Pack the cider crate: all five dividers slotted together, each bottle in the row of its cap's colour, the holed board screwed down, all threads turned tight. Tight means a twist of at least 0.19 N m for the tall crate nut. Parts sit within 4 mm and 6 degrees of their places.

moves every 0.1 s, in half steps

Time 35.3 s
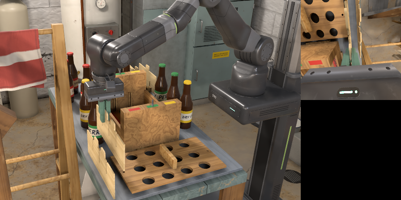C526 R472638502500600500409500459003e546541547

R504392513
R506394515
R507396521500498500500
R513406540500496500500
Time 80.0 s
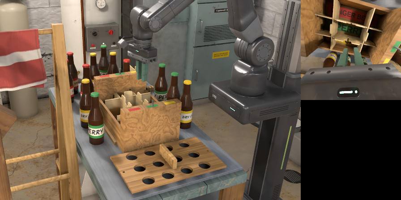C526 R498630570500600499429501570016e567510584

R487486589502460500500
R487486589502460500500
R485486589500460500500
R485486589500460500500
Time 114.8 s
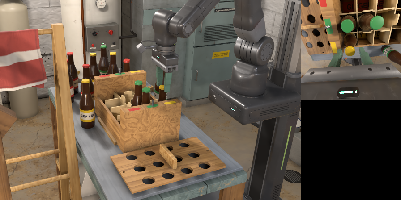C526 R518626547500600500457500590048e579507577

R502424545
R501448573
R502478593
R504500599
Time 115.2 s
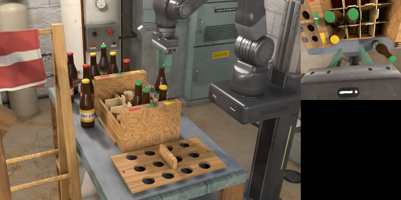C526 R519617563500600500457500590048e587503588

R503512601
R503516601
R503516601
R501516603
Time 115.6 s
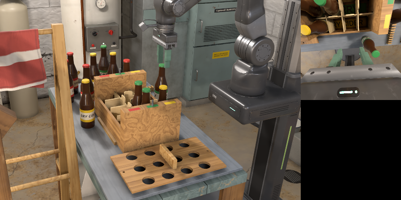C526 R519620584500600499457500590048e589502595

R501516601
R502516597
R502514583
R502510563
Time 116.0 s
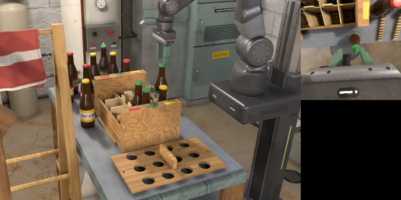C526 R519623603500600499457501590048e587502599

R501506536
R502502514
hold
hold
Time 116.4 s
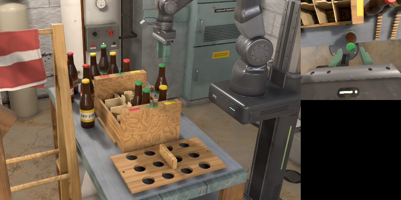C526 R519624606500600500457500590048e586502600

hold
hold
hold
R500500498
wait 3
R500518500
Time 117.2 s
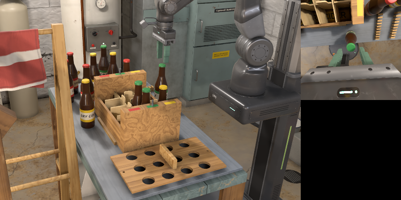C526 R519624606500600500457500590048e586502600

R500536500
R500548500
R502548500
R502540500
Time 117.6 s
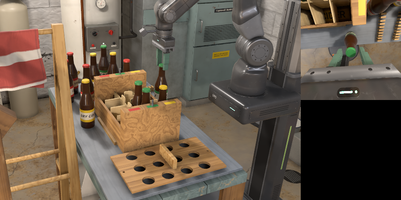C526 R519633606500600500457500590048e578504599

R500528500
R502516498
hold
hold
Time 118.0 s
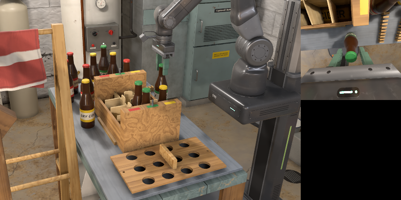C526 R519637606500600500457500590048e575505598

R502498500500500500460
R502498500500500500460
R500498500500500500460
R500500500500500500460
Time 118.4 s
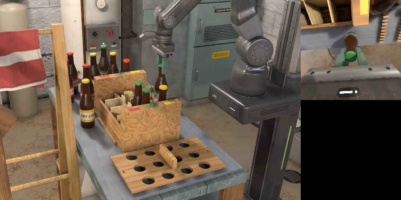C526 R519637606500600500457500590029e575505598

R500500500500500500490
R502500500500500500490
R502496500500500500490
R500480498
R499456496
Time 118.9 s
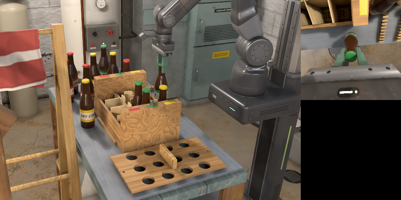C526 R519635606501600500457500590029e576505599

R497428494500500502500
R493404489
R490392485
R486388482
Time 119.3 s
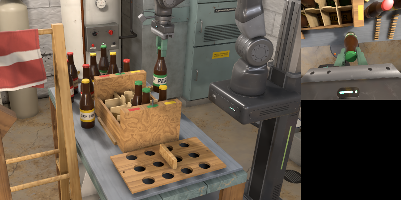C526 R517615603500600500457500590029e589501600

R484390480
R481392475
R473402462
R458416448
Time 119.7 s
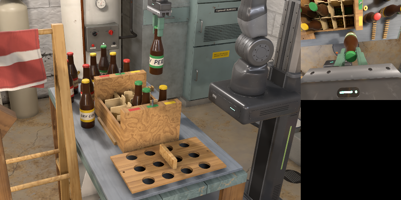C526 R512593597500600500457500590029e598500601

R444448430
R436476417
R432498413
R432510415
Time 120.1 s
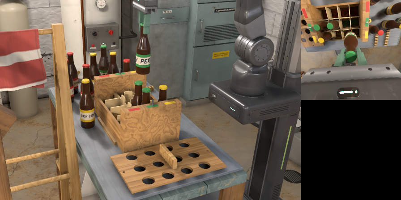C526 R498589579500600500457500590029e587502596

R441534426
R455556440
R474560464
R490548487
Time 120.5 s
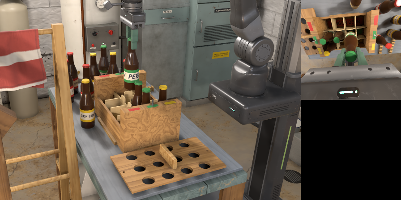C526 R489600568500600500457500590029e574507588

R500526500
hold
hold
R502496500
R502500500
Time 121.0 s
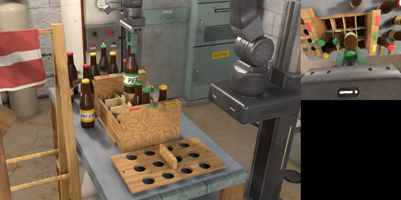C526 R489603568500600500457500590029e572507587

R502520500
R502542500
R502564500
R504576501
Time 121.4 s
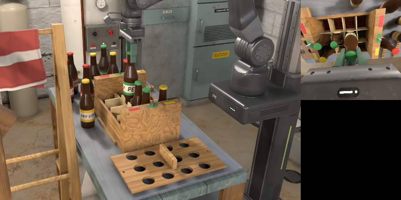C526 R489614568500600500457500590029e569509586

R504582502
R504578502
R502564502
R502548500
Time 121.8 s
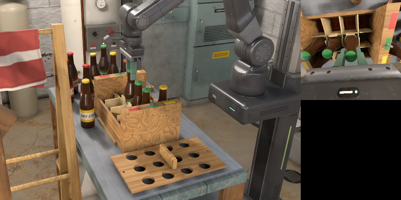C526 R489629568500600500457500590029e561513582

R504534501
R504524501
R502510500
hold
hold
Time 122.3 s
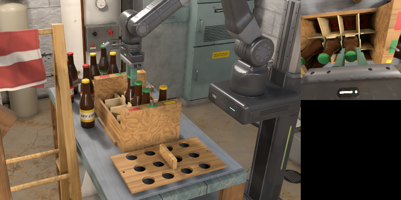C526 R489635568500600500457500590029e558515581

R502500500500500500519
hold
hold
hold
hold
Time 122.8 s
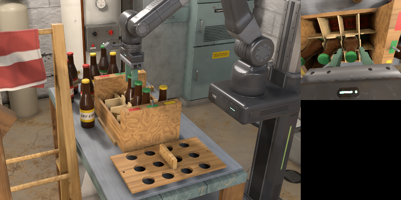C526 R489635568500600500457500590048e558515581

hold
R502486500
R500464500
R490440499
R474422497
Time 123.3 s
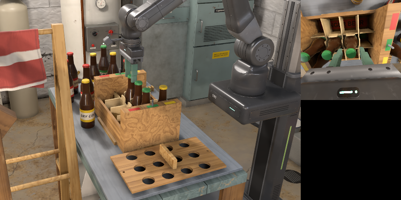C526 R488628568500600500457500590048e561513582

R449432490
R421460484
R404492480
R400512479
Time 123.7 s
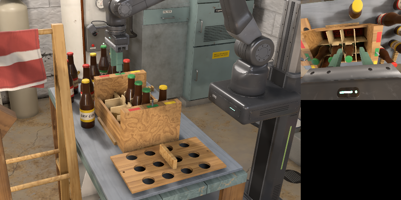C526 R476618566500600500457500590048e554518581

R404520482
R406520482
R419516484
R441512487
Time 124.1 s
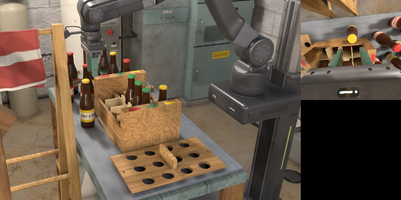C526 R453623561501600500457500590048e538531576

R467506494
R486502498
hold
hold
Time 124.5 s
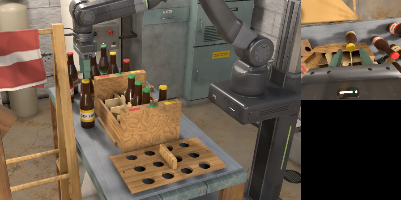C526 R448624560500600500457500590048e534535575

hold
hold
R504498501
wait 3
R502516500
